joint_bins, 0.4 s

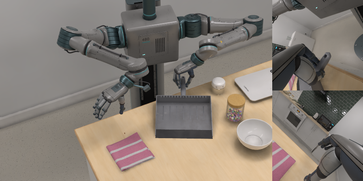R joints 137 44 54 111 19 135 -115, 543 -274 139, 18 -30 -94, 40 -85 35, 93, tips 15 -10 122, 21 103 119, 4 105 123, -13 105 119, -28 102 98. L joints 97 76 98 138 -39 -73 -38, 349 84 53, 29 -11 -95, 37 93 0, 15, tips 17 -28 121, 19 -59 122, 3 -58 123, -12 -57 118, -28 -56 107. Torso joints 718. Camera 1851 -353 1466, -73 11 -68, 19 98 -5

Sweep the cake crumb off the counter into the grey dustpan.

124 128 129 131 127 127 133 255 128 128 128 128 128 128 128 128 128 128 128 128 128 128 128 113 118 141 119 161 99 91 2 127 128 127 128 128 128 128 128 128 128 128 128 128 128 128 128
